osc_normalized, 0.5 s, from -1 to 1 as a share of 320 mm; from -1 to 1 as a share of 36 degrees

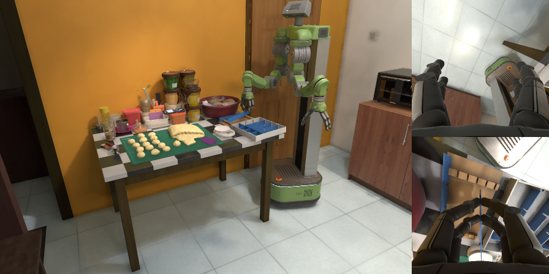R 411 77 94, 1 0 -100, -69 72 -1, 0, tips 18 -6 146, 18 7 146, -18 7 146, -18 -6 146. L 103 588 138, 0 0 -100, 69 -72 0, 126, tips 18 74 147, 18 -74 147, -18 -74 147, -18 74 147. Base. Camera 853 2129 754, -5 -92 -39, -100 7 -4

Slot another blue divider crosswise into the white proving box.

[0.011, 0.105, -0.006, -0.002, 0.005, 0.584, 1.00, 0.000, 0.000, 0.000, 0.000, 0.000, 0.000, 0.000, 0.000, 0.000, 0.000, 0.000, 0.000, 0.001, 0.001, -0.001, 0.000, 0.000, 0.000, -1.00, 0.000, 0.000, 0.000, 0.000, 0.000, 0.000, 0.000, 0.000, 0.000, 0.000, 0.000, 0.000, 0.000, 0.000, 0.000]
